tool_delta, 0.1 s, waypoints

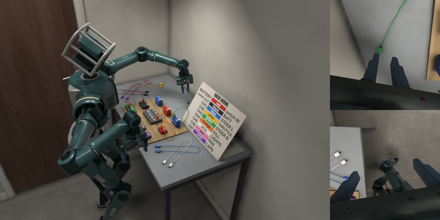R -145 903 935, -1 100 0, -76 0 -65, 110. L 139 977 1640, 12 99 11, -99 12 -3, 25. Base. Camera 1109, 0 57 82, 100 1 0

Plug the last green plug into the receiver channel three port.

R499500500500500499500 L481492522497485509500 B499500500
